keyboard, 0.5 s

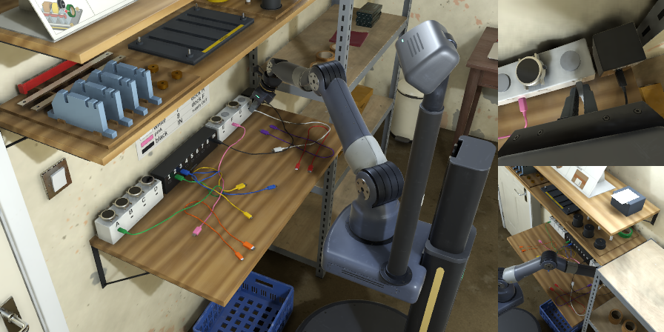R 1 1114 1851, -41 88 23, 50 0 87, 12. Base. Camera 2085, -1 60 80, 100 1 0

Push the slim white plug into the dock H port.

> d1 z15
